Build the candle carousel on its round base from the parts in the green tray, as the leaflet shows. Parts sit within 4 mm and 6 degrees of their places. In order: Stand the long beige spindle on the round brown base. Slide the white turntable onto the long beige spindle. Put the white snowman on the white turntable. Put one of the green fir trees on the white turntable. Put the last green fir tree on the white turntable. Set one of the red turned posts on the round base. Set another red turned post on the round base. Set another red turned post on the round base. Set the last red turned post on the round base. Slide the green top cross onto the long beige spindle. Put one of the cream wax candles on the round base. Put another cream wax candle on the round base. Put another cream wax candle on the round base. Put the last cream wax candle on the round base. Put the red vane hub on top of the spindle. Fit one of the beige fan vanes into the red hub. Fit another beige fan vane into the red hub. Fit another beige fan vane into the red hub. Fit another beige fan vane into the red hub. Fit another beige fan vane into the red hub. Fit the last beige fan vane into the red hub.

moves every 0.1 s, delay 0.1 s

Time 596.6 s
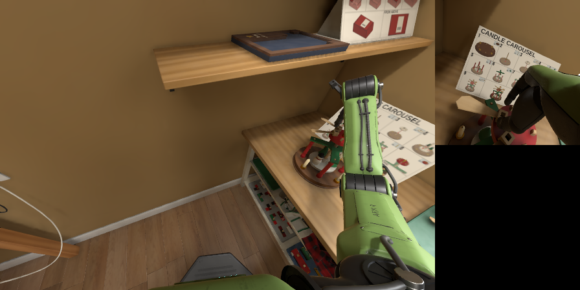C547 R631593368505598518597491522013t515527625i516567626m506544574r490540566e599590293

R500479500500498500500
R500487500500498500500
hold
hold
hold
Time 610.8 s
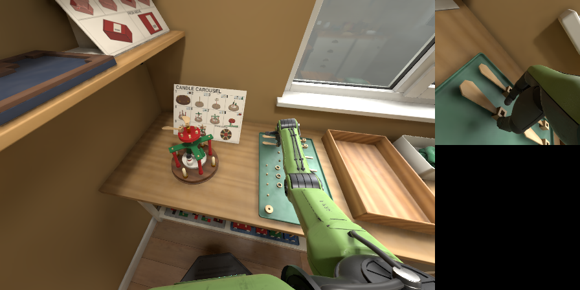C547 R590653396523597496517500599013t515527625i516567626m506544574r490540566e568606301

hold
R500500500501500500500
Rt500505500i500494500
Rt500506500i500493500
Rt500506500i500493500
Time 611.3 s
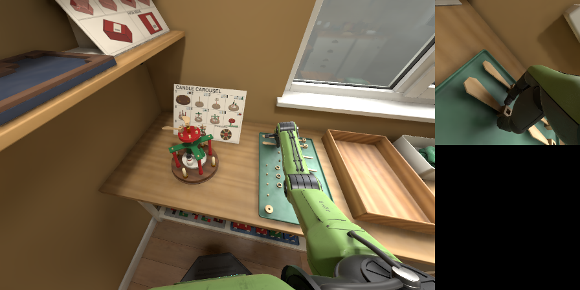C547 R590655396523597496517500599010t515529625i516564626m506544574r490540566e568607301

Rt500505500i501492500
Rt500504498i500494498
Rt501505498i501494497m500500497r500500498
R500500500r500500497
Rt500505499m500500497
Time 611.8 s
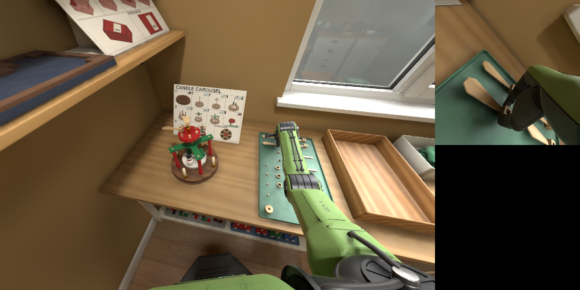C547 R590655396523597496517500599006t515531624i516560626m506544573r490540565e568607301

Rm500500497r500500497
hold
hold
R500493500
R499484500500501500500
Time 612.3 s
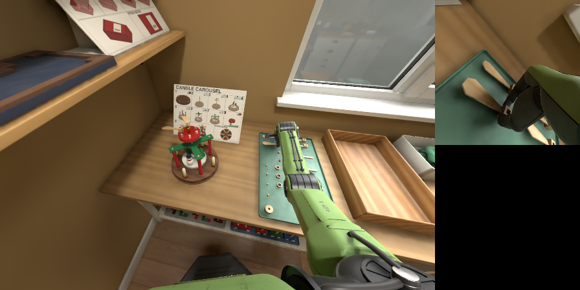C547 R590655396523597496517500599006t515531625i516560625m506544569r490540561e568607301

R493473500499500500500
R486466499
R476461499498497501500
R469460498497495501500
R465459498497493501500
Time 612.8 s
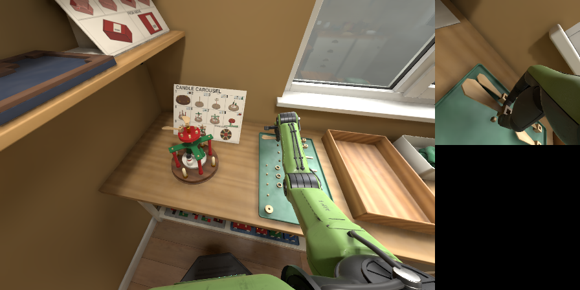C547 R583639396523597495514502599006t515531625i516560625m506544569r490540561e565606303

R465459498497492500500
R464459498497491500500
R465459498497490501500
R464459497497490501500
R465459497497490501500
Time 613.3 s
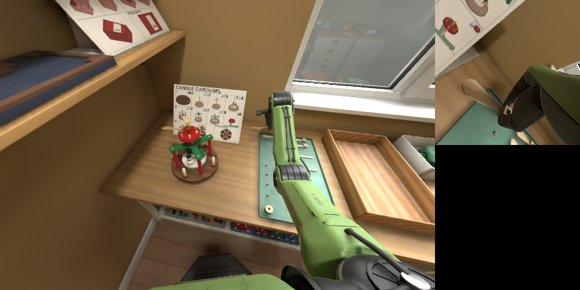C547 R565617394523597494498506600006t515531625i516560625m506544569r490540561e557600309

R465459498498490501500
R464459498498489501500t501506498i500496499m500500499r500501499
R465459498497489501500
R466461498497490501500
R472468498498492501500
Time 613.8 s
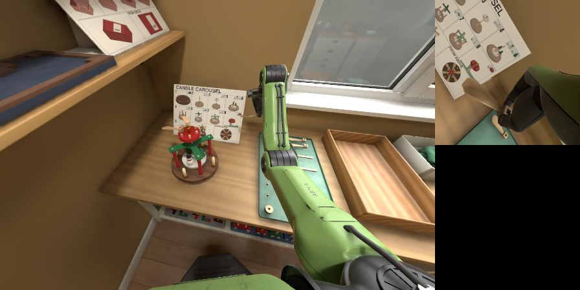C547 R547596393523597494479511597006t515531624i515561625m507544568r490541560e546588316

R479476498499494501500
R488487499
hold
hold
hold
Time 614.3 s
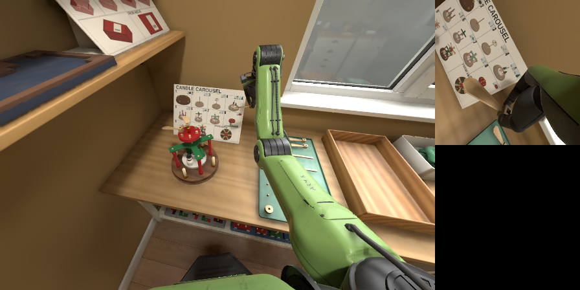C547 R539587392522597495472512595006t515532624i515561626m507544568r490541560e543584318

B500500505
B500500518
R499500500 B500500537
R498500501 B500500553
B500500562
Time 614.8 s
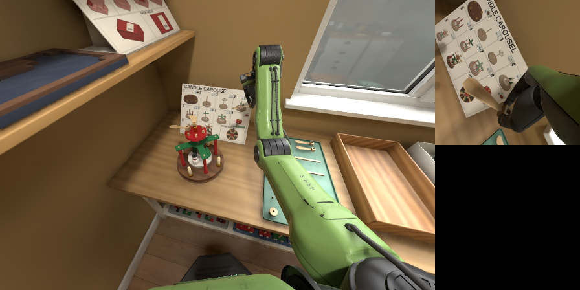C547 R539587392522597495472511595006t515532624i515561626m507544568r490541560e542584318

R499500500 B500500562
B500500553
B500500538
B500500519
B493500512
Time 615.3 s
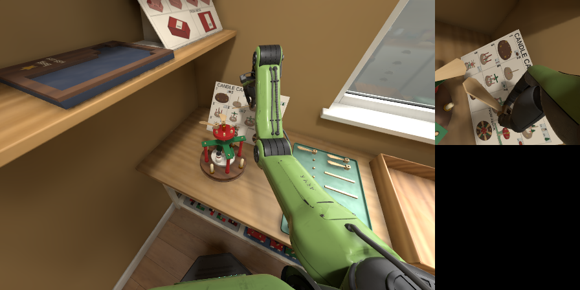C547 R539588392522597495472512595006t515532624i515561626m507544568r490541560e543584318

R501499500 B480500521
R500498498500500500500 B464499538
R498496495 B452498552
B446497558
R499499499 B447497559
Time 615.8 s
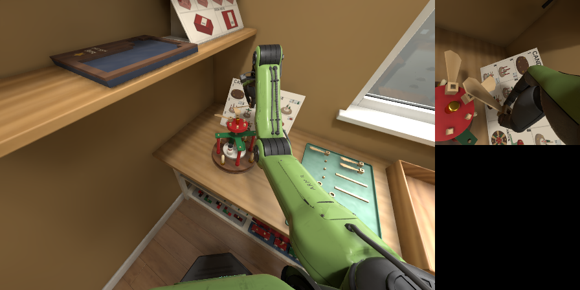C547 R539587392522597494472512595006t515532624i515561626m507544568r490541560e543584318

R501501501 B454498551
B466499536
R501502502 B482500519
hold
R501502503
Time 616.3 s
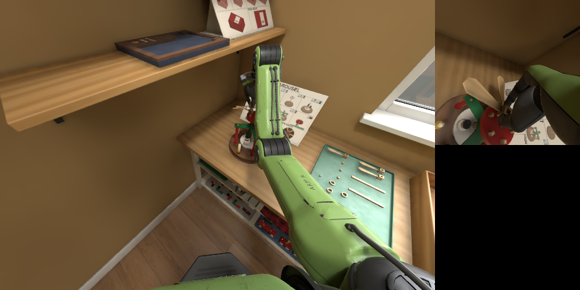C547 R539587392522597495472511595006t515532624i515561626m507544568r490541560e543584319

hold
R500499499
hold
hold
hold
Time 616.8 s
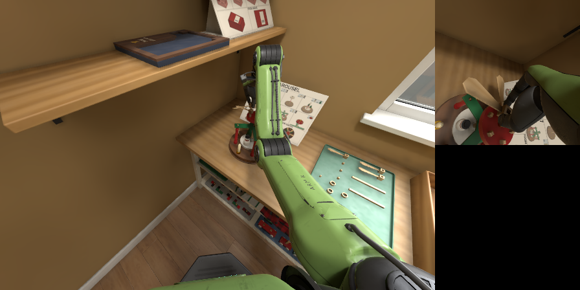C547 R539587392522597494472512595006t515532624i515561626m507544568r490541560e543584318

R500510502501500500500
R500519502503500500500
R500523501503500500500
R500520501503499499500
R500512500
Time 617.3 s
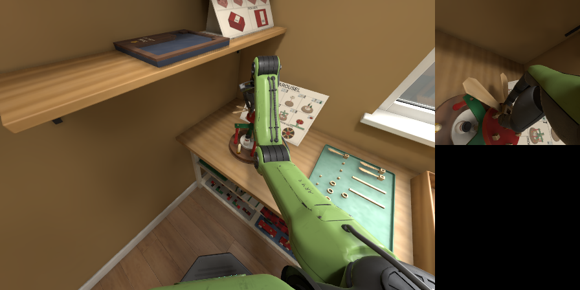C547 R539596393522597498472508596006t515532624i515561626m507544568r490541560e543591315

R500505499
hold
hold
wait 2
R500500500499501500500
R500503499
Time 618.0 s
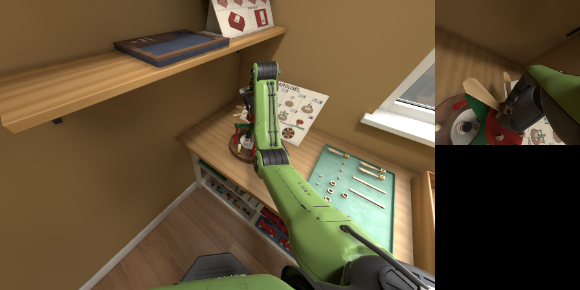C547 R539597393523597498472508596006t515532624i515561626m507544568r490541560e543592315

R500506499
R500505500500501500500
R500502500
R500500500500500500500
hold
R500500500
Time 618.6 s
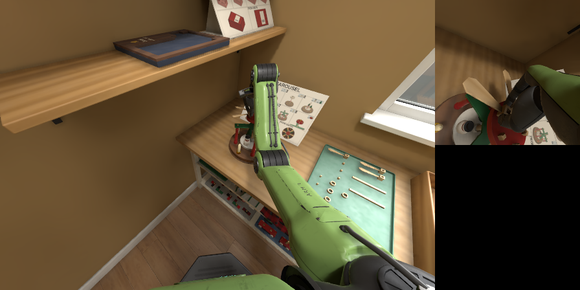C547 R539599392522597498472508596006t515532624i515561626m507544568r490541560e543593314

R500503501500503502500
R500506501500505503500
R500505501
R500502500
R500500500
